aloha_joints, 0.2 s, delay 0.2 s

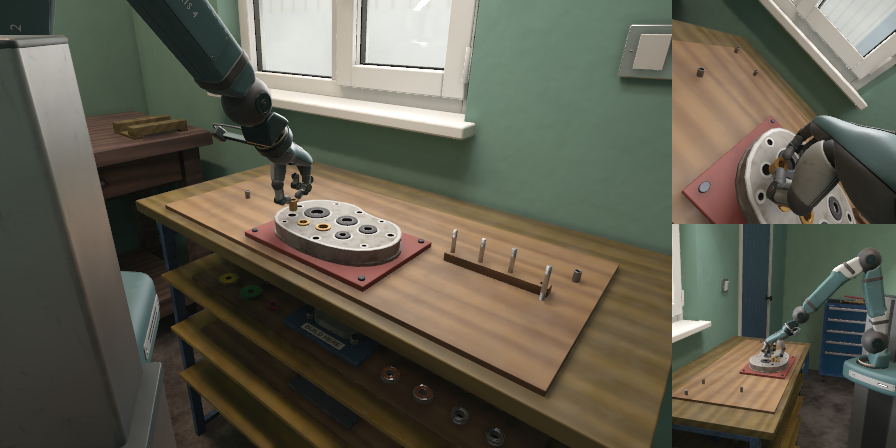R joints 51 5 134 3 0, 352 -332 78, 0 -1 -100, 64 -77 0, 8, tips 18 31 107, 18 62 108, 6 44 63. Torso joints 552. Base. Camera -421 -224 385, 88 -22 -41, -24 -97 1
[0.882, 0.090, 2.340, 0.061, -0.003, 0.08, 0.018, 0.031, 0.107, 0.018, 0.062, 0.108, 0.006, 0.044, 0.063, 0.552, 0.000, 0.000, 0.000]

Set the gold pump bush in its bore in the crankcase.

[0.872, 0.105, 2.341, 0.054, -0.003, 0.00, 0.018, 0.036, 0.104, 0.019, 0.057, 0.106, 0.006, 0.044, 0.063, 0.552, 0.000, 0.000, 0.000]
